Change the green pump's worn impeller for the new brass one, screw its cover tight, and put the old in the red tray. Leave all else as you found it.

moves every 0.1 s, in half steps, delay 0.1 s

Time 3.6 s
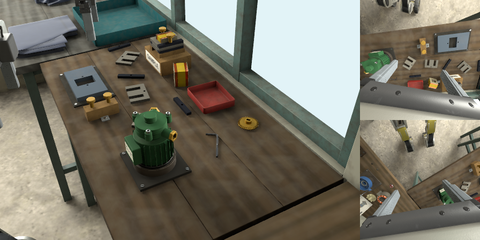C537 R423589381500600500489500599110e416548311 L441598479500600500489500599110e371547495

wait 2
L498498504500498500500
L496496511499496498500
L493496518499494496500
L491496524499494496500
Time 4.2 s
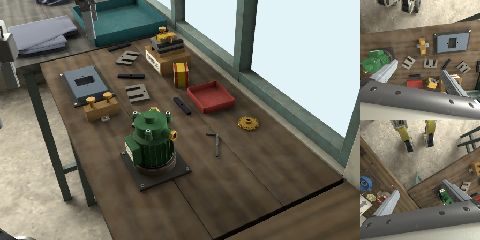C537 R423589381500600500489500599110e416548311 L441598481501600500487501599110e370547496

L490492530498492494500e474500512
L486492535497488492500e468502514
L483492538496486491500e462506516
L480494543496486491500e459512518
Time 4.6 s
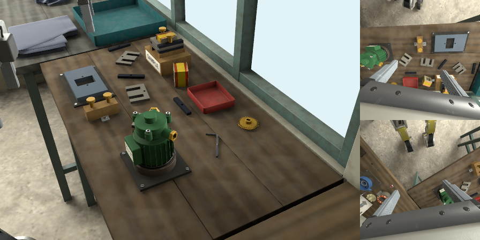C537 R423589381500600500489500599110e416548310 L438596487506600498480503598110e365548499

L478496544496486491500e457516522
L476500545493484490500e455520524
L475506546489482488500e452526523
L475510544488482487500e450534523
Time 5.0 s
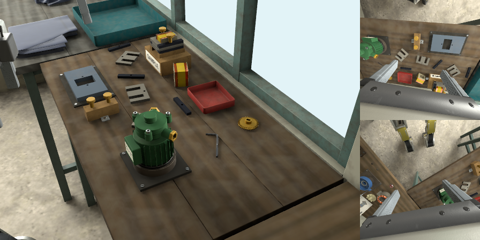C537 R422589381500600500489500599110e416547310 L433596497514599494469510594110e355551504

L476514538488484487500e452540523
L478520531486486488500e457546522
L482526523483486488500e458554521
L488532514480488487500e466564521
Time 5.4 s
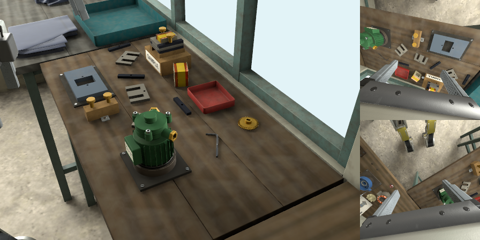C537 R422589381500600500489500599110e416548311 L428599505525596486460524588110e345560509

L496534501479492486500e472570519
L506538488479494486500e481570514
L513538478478498487500e493568510
L519536468477500490500e502570509
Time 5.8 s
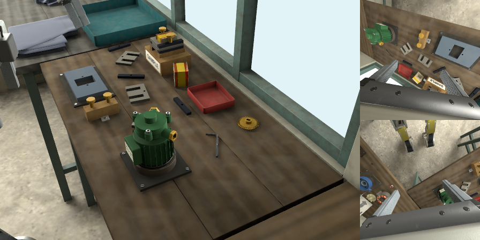C537 R422589381500600500489500599110e416548311 L428607504537589473458542581110e339575513

L520534463480504493500e508564504
Re500496500 L517536462485506496500e517550502
L514536465490508503500e521540502
L514532465492508506500e526532501
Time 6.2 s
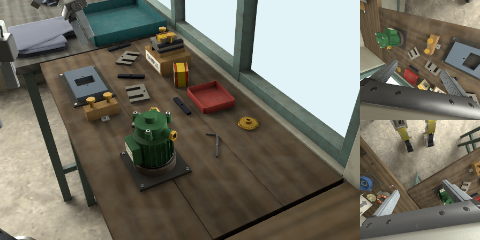C537 R422589381500600500489500599110e416547310 L432615496539583460463554575110e341588514

L512532463492510506500e527522500
L512530459493512508500e529520498
L515524456496514508500e533512498
L516520455500514507500e539512496
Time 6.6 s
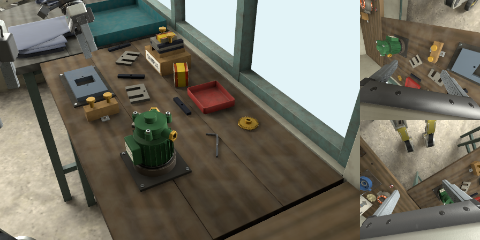C537 R422589381500600500489500599110e416548311 L435621488531582453466556575110e347594514

L515518454502516506500e539504496
L514516455503516508500e541500494
L515510456505516506500e542496493
L514508459508516507500e542486493
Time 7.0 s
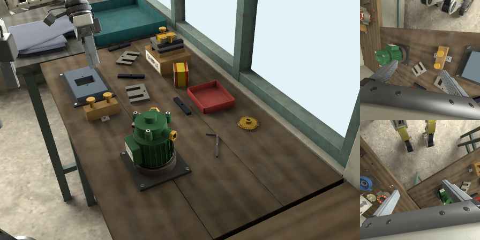C537 R422589381500600500489500599110e416547311 L438625478521585451472553580110e356595512

L511506464512516506500e540480493
L510502470514516505500e537476492
L508500474514514505500e534474492
Re501500502 L507498480515512506500e533472490
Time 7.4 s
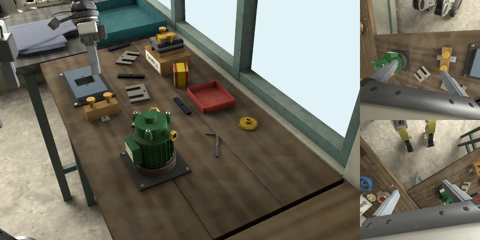C537 R422589381500600500489500599110e416547311 L441626471512589457480545587110e364591511

Re501500502 L506496485516512505500e530468490
L506494491518510504500e524464489
L503492498520508503500e520462490
L502490503520506503500e517462490
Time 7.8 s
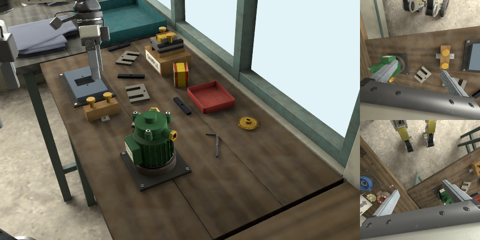C537 R423589381500600500489500599110e416548311 L442625468505595468486532594110e371584509

L502488506518506504500e519466488
L503488510518504504500e514468489
L502488513517504502500e512464489
L501488514517502502500e506466491
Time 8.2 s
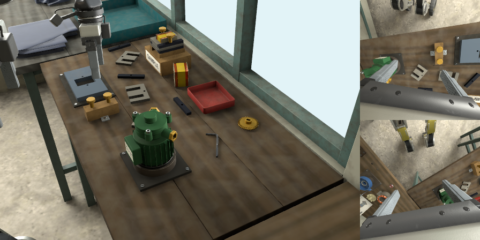C537 R423589381500600500489500599110e416547311 L442623470502598482489519598110e374577506

L499486516516500501500e504472492
L499488516514500502500e501472492
L498488514513500500500e501472492
L500488513510500500500e498476494
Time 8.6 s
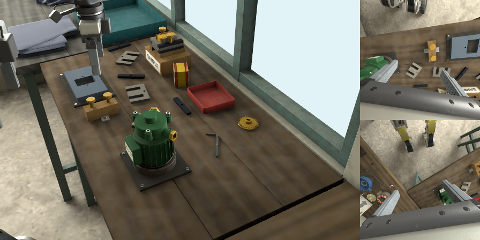C537 R423589381500600500489500599110e416548311 L442620473500600493489507599110e375570504

L498490511508500501500e501482494
L500492510508500501500e502490496
L499494508e500490497
L499496506503498500500
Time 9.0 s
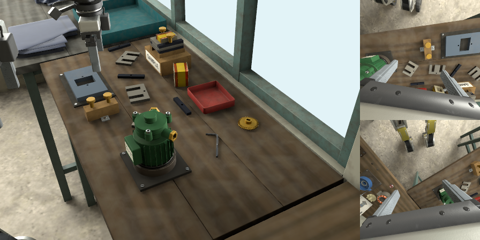C537 R423589381500600500489500599110e416548311 L442618475500600499489501599110e375566503

hold
hold
hold
B507500500
B518500500
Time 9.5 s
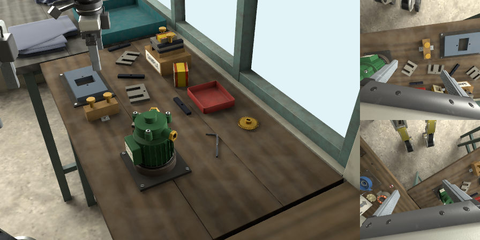C537 R423589381500600500489500599110e416547311 L442617476500600500488500599110e375565503

B531500500
B543500500
B552500500
B558500500
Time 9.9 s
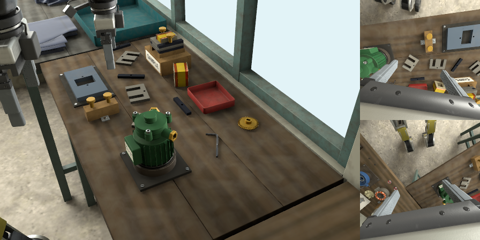C537 R434589383500600500489500599110e428547312 L454617477500600500489500599110e387565504

L501502502 B562500501
B564500501
B562500500
B557500500
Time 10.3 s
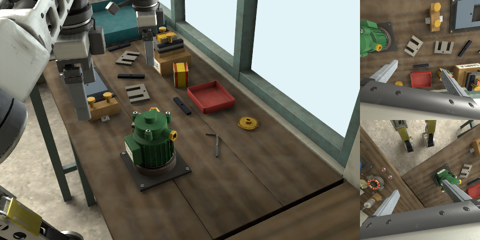C537 R461589386500600500489500599110e455547315 L480618480500600500488500599110e413565507

B550500500
B541500500
B529500500
B516500500
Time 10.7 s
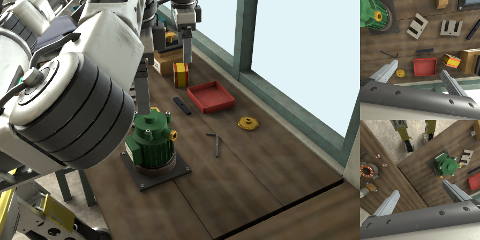C537 R483589388500600500489500599110e477547317 L503618483500600500488500599110e436565510

hold
hold
hold
hold
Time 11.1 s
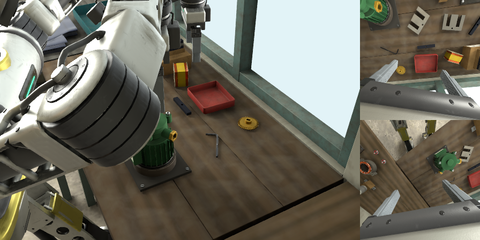C537 R487589389500600500489500599110e481547318 L506618483500600500488500599110e440565510

hold
R498502504500512500460 L507500500500500500460
R497506510500528500460 L514500499500500500460
R496514518500552500460 L519500498500500500460
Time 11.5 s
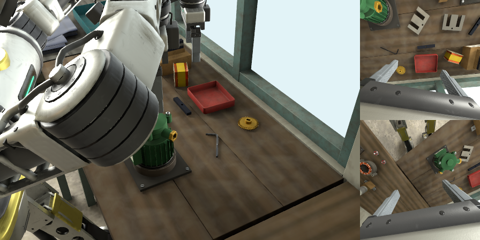C537 R487589389500600500492500600105e481547318 L507618483500600500488500599096e440565510

R495518526500576500460 L517500500500500500464
R491520532500588500460e488474527 L510500500
R491522532500594500484e484470529
R491522532500596500500e484472529
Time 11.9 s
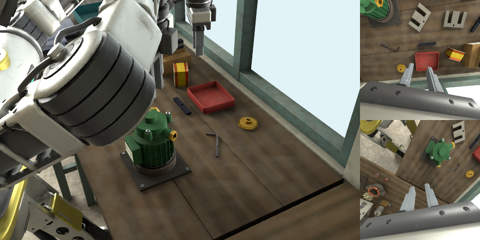C537 R486593394500600500542500591025e479544323 L510618483500600500488500599034e443565508

R492522533500596500500e484474532
R492522533500596500500e484476535
R490522533502596499500e484476535
R490522533502596499500e480474537
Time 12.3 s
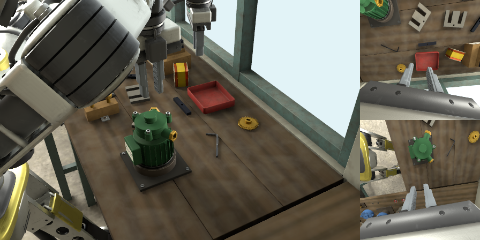C537 R484598401500600499591501541020e476538330 L510618483500600500488500599034e443565508

R491524532500596500500e477476540
R492524533500596500500e475478544
R492522533500596500500e474478545
R491520532500596500500e471478544
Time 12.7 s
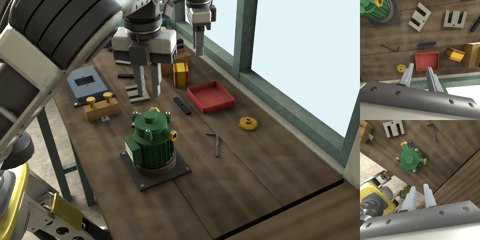C537 R482603408500600500596500470020e471533339 L510618483500600500488500599034e443565508

R491522532502596499500
R490524533502596499500
R491522534500596500500
R492522533500596500500
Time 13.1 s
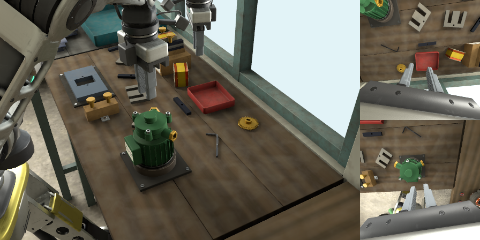C537 R480608415500600500552500415020e465529349 L510618483500600500488500599034e443565508

R492522533500596500500e476498545
R491522532500596500500e495510536
R491522532500596500500e510518527
R493522530500592500500e514520525
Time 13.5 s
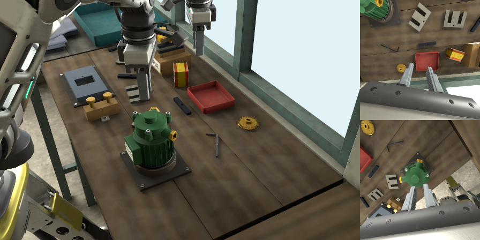C537 R478613423500600500483500402020e460529359 L510618483500600500488500599034e443565508

R492520529500584500500e512520523
R494516522500562500500e506514518
R497510512500540500500e503508510
R499504506500520500500e502504503
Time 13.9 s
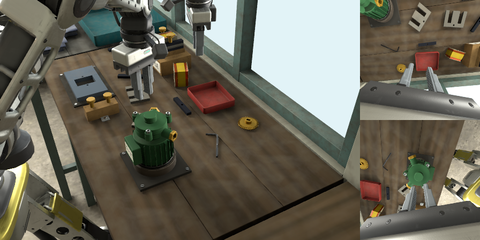C537 R477617429500600500430500428020e463533364 L510618483500600500488500599034e443565508

hold
hold
hold
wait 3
Re518510491
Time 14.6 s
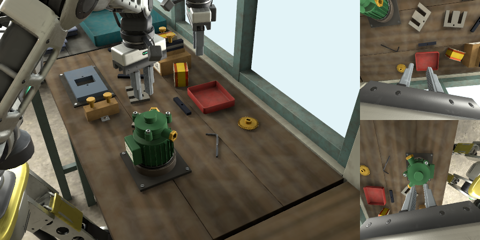C537 R476617429500600500424500435020e463533365 L510618483500600500488500599034e443565508

Re534520485
Re540526483
R498502501500502500500e538530484
R489516506500514500500e526526498
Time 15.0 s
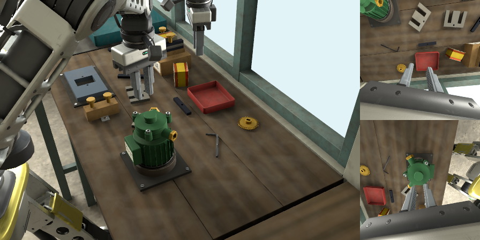C537 R477617429500600500424500435020e469537362 L510618483500600500488500599034e443565508

R480534510500530500500e506514515
R471548514500540500500e490506530
R469554516500544500500e484506535
R480542510500530500500
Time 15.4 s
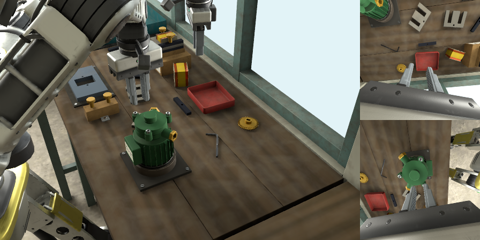C537 R473624431500600500413500450020e471541365 L510618483500600500488500599034e443564508

R494520505
R500506500
R500502500
R500500500500500500500
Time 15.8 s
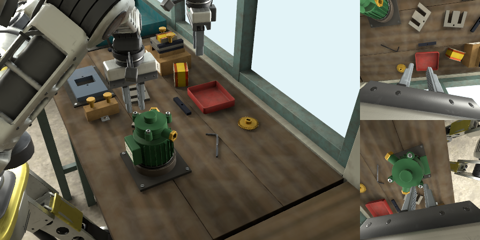C537 R470630433500600500407500462020e470542369 L510618483500600500488500599034e443565508

R500500500
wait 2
R500502500500500500495
R500506500
R497510500
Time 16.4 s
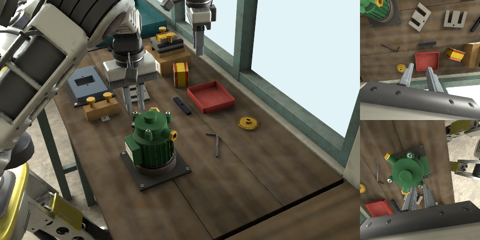C537 R470630433500600500407500462015e470542369 L510618483500600500488500599034e443565508

R497512500
R499510498
R499508498
hold
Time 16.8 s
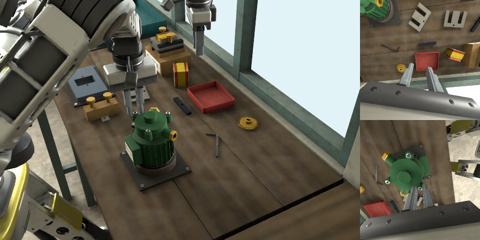C537 R470632432500600500407500462015e470542369 L510618483500600500488500599034e443565508

R500502500500500500485
hold
hold
hold
R500500500500492500500
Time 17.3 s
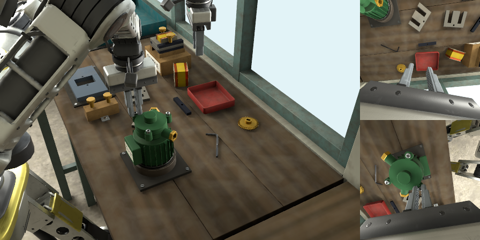C537 R470632432500600500407500462009e470542369 L510618483500600500488500599034e443565508

R500500500500454500500
R500500500500412500500
R500500500500392500500
R500500500500388500500
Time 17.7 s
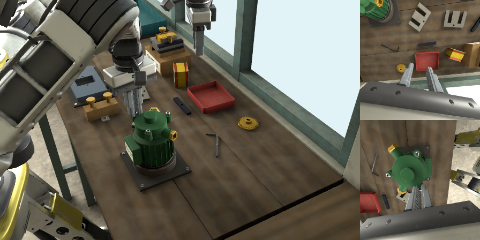C537 R470632432500600500425500434009e473545368 L510618483500600500488500599034e443565508

R501500502501388502500
R501500502501388502500
R501500502502386499500
R501500502502386499500
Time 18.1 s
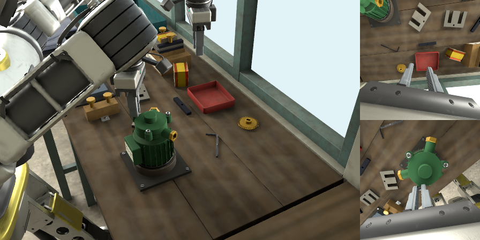C537 R470632432499600499499499400009e479552366 L510618483500600500488500599034e443565508

R501500502501388502500
R500500503501388502500
R500500503502388499500
R500500503502388499500
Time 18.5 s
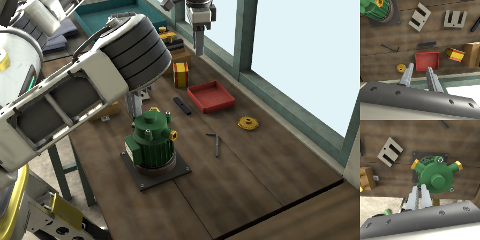C537 R470632432500600499574500433009e483558364 L510618483500600500488500599034e443565508

R500500503501388502500
R500500503501386502500
R500500503501386502500
R500500503500388500500
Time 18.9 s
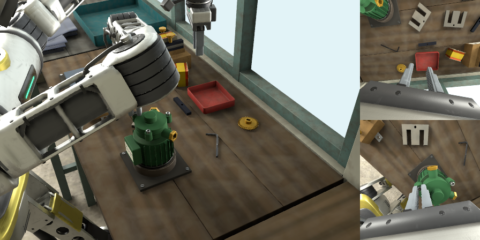C537 R470632432500600500599500511009e486564363 L510618483500600500488500599034e443565508

R500500503500388500500e504514499
R500500503501386502500
R500500503501386502500
R500500503501388502500
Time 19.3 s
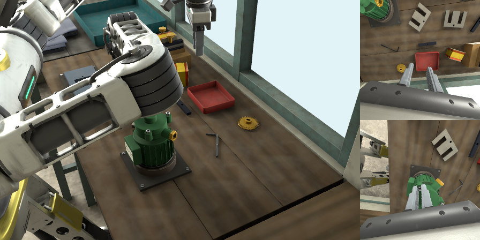C537 R470632432500600500558500582009e487568363 L510618483500600500488500599034e443565508

R500500503500388500500
R498500501500388500500
R498500501500386500500
R498500501501386502500
